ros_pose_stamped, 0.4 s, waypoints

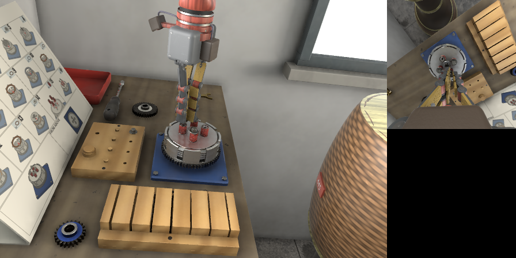R 526 18 941, 0 0 -100, 30 95 0, 6. Base. Camera 432 551 1256, 11 -83 -55, -97 -20 12
pose: {position: {x: 0.5256, y: 0.0184, z: 0.9411}, orientation: {x: -0.150, y: -0.989, z: -0.001, w: 0.000}}
gripper: {position: 0.0059}
base: {forward: 0.0000, left: 0.0000, turn_left: 0.000}

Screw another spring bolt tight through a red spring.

pose: {position: {x: 0.5244, y: 0.0174, z: 0.9400}, orientation: {x: -0.150, y: -0.989, z: -0.001, w: 0.000}}
gripper: {position: 0.0000}
base: {forward: 0.0000, left: -0.0001, turn_left: 0.000}
